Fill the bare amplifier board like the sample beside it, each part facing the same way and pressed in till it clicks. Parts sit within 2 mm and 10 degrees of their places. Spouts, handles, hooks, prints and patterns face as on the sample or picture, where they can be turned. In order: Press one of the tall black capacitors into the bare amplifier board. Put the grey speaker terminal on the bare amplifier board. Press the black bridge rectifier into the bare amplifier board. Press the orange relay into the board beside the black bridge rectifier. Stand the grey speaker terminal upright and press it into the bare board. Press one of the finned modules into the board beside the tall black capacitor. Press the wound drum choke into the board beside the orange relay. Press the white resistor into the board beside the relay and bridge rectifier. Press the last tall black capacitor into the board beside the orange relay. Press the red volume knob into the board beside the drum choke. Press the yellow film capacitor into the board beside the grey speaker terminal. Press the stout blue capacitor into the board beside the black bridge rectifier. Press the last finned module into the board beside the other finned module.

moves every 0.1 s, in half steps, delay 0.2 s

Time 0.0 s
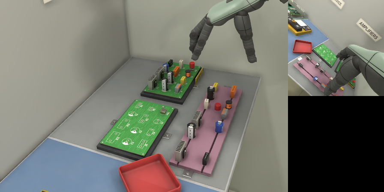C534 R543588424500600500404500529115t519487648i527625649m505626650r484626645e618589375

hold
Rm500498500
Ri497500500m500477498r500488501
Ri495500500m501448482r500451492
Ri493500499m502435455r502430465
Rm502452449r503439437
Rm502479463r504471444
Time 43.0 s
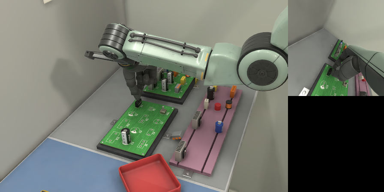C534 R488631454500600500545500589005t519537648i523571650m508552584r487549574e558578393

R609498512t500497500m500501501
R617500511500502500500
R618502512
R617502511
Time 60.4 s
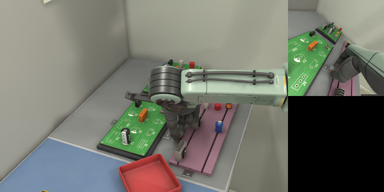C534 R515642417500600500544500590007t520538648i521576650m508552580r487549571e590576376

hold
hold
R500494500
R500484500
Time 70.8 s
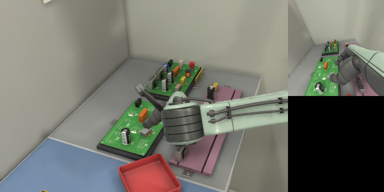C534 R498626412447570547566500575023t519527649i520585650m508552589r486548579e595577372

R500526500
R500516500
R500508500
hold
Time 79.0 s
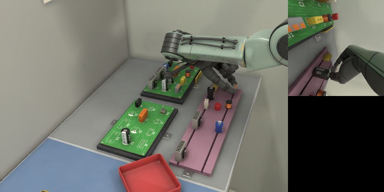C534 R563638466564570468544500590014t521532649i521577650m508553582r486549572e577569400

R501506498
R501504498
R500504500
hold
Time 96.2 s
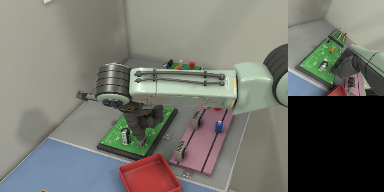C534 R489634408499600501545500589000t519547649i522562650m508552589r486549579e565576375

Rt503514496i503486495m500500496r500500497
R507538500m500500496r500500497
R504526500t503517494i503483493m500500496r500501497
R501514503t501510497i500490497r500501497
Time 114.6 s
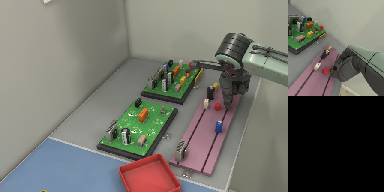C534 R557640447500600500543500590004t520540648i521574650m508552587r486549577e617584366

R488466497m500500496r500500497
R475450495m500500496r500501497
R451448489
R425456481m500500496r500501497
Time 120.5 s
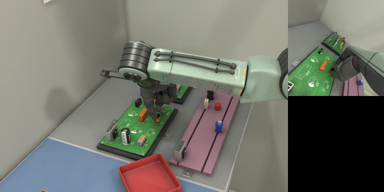C534 R500633431501600501545499589003t520540649i522571651m508553589r486548579e574579381

Rt500506500i501494500
hold
hold
R500502500t500506498i501493498m500500499r500500499
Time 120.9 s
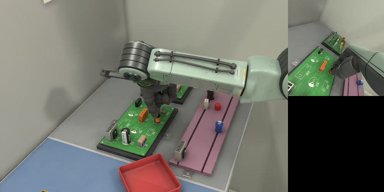C534 R500633431501600501545499589000t520546649i522564651m508553589r486548579e574579381

R502508501t501511496i502489496m500500497r500500497
R503514502i502489496m500500496r500500496
R503520499t500504499i500495499m500500496
R504528498t500507498i501492497m500500496r500500497
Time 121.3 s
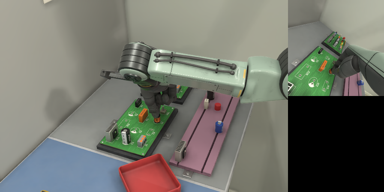C534 R500634431500600502545498589000t520548649i523562650m508553588r486548578e574579381

R505538496m500500496r500501497
R507540497i502491497m500500498
Rt501508498i502490497
R505532499t501509497i502488496m500500499
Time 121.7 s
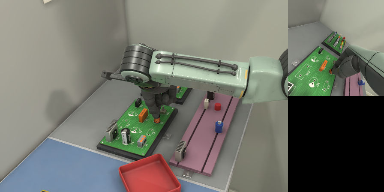C534 R500635431499600502545498589000t519549649i522563650m508553582r486549574e574579381

R503520499t501511497i502488496r500500499
R502508501t501511496i502487495m500500498
R502496501t501512496i502486495r500501498
R500492500t501514495i502485494m500500498
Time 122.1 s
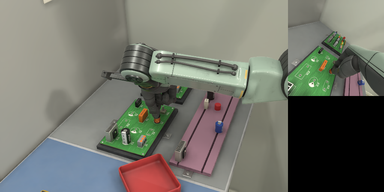C534 R500635431500600502545499589000t520549649i523562650m508553581r486549573e574579381

R500494500r500501498
Rt502516494i503484494m500501498
Rt502517494i503483494m500501498r500501498
Ri503482493m500501498
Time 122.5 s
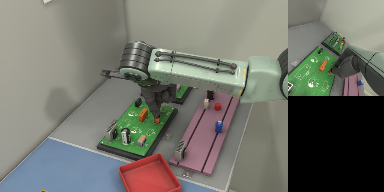C534 R500633431501600501545499589000t519549649i522562650m508553579r486551570e574579381

R500498500t502514495i502485494m500500499
R502492501t501503498i500499499m500499505r500498504
R510482503t501490499i499513501m500500507r500499506
R521472508498498499500t500484500i497517501m500500507r500497509
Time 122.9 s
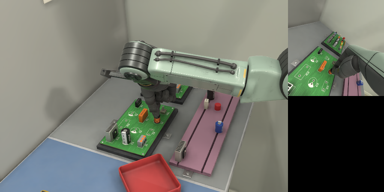C534 R500633431501600501545499589000t519548649i523561650m508554577r486551569e574579381

R539470516497496501500i497518501m500500507r500499507
R560478524499496502500t500492501i499509500m500499505r500499505
R579488531500494500500t500498500i500503499m500499504
R592496536500492500500
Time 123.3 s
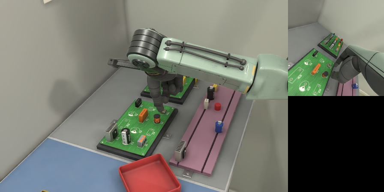C534 R507627434500600500543500590013t519534648i520578651m508553587r486548578e578580381

R597500537500492500500
R593502535500492500500
R578502530501494498500
R560500524503496499500
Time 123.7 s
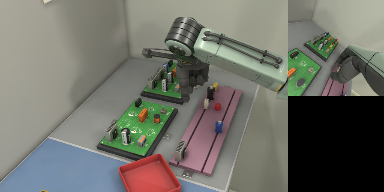C534 R527626442500600499537501593013t519533648i521579650m508552590r486549580e595584379

R539500516503496499500
R521500508
R508502502
R502500501
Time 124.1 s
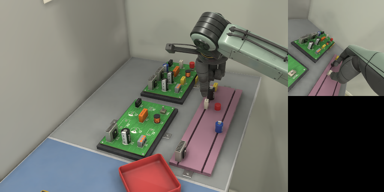C534 R539626447500600500534500594013t519533648i521579650m508552590r486549580e605585375

hold
hold
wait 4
R500504500500502500500
R500510500500506500500
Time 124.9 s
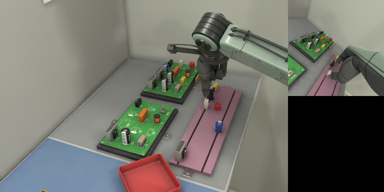C534 R539626447500600500534500594013t519533648i521579650m508552590r486549580e606585374

R500524500500510500500
R500536500500512500500
R500540500500508500500
R500538500
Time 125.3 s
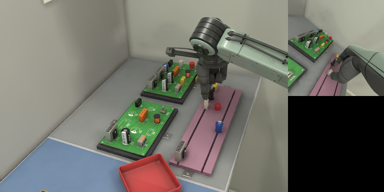C534 R539630447500600500539500592013t519533648i521579650m508552590r486549580e605585375

R501528498
R501514498
R500504500
hold
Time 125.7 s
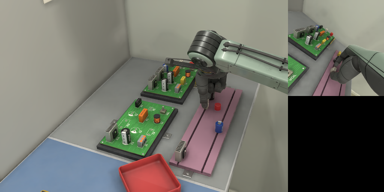C534 R539637447500600500541500591013t519533648i521579650m508552590r486549580e605585375

hold
Rt500503500i500498500
Rt500505500i500496500
hold
Rt500504500i500496500
Rt500503500i500496500
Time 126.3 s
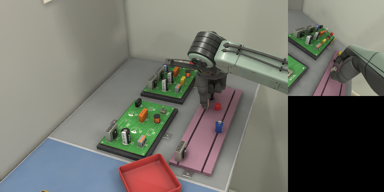C534 R539638447500600500541500591010t519536648i521578650m508552590r486549580e605585375

Rt500503500i500496500
Rt500503500i501496500
Rt501500500i500499500
Rt501504498i501495498m500500499r500500499
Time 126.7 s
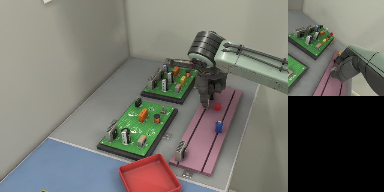C534 R539638447500600500541500591004t519540649i521573650m508552590r486549580e605585375

Rt501509497i501490497m500499496r500500496
Rt501512496i502488496
Rm500500496r500500496
R500498500m500500496r500500497
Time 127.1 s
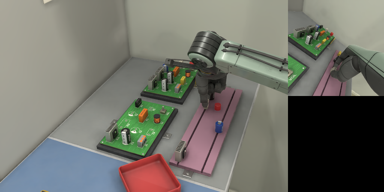C534 R539638447500600500541500591002t520540648i521571650m508552588r486549579e605585375

R500492500m500500496r500500497
R493480500m500500496r500501497
R483468501m500500496r500501497
R462468501
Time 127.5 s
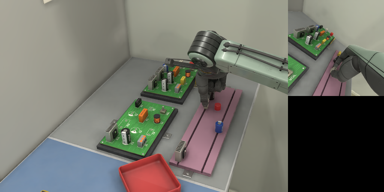C534 R539637447500600500541500591001t520541648i522571650m508552583r486549574e605585375

R437478500498502499500m500500496r500501497
R415488503
R397496504
R391500503500502500500m500502498r500501498
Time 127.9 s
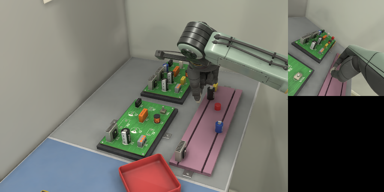C534 R531631447500600500542500591001t520541648i522571650m508552579r486550571e598584378

R393500504
R406502502
R426506503
R451508501
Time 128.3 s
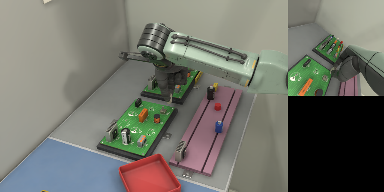C534 R508631448501600500543499590002t520541648i522571650m508554576r486551568e577580386

R474506501
hold
R498500499
R500500500499502502500
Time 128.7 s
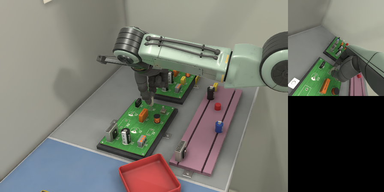C534 R496632448501600500543500590002t520541648i522571650m508554576r486551568e567575388

hold
R502500501500500500500
hold
R500500500
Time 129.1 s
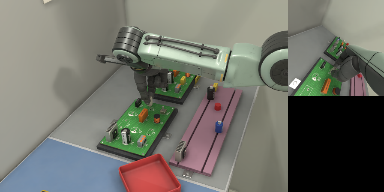C534 R495632448500600500544500590002t520541648i522571650m508554576r486551568e566575389

hold
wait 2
R501502498501500498500t501514496i502487495
Ri502486495
R502506501501500498500t501515496
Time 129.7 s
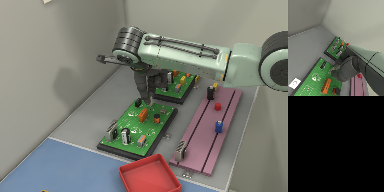C534 R495632448500600500543500590002t520541648i522571650m508554576r486551568e567575389

R502510501
R500510500501500498500
R500508500
R501510498
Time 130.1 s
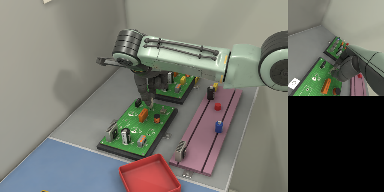C534 R496634448501600501543499590002t519541648i521571650m508554576r486551568e566575388

R501514498
R501516498
R503518499
R503518499
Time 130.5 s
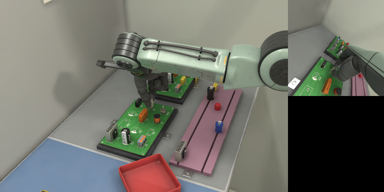C534 R495635448502600501544498590002t520542648i521571650m508554576r486551568e566575388

R503514499
R503516499
hold
hold
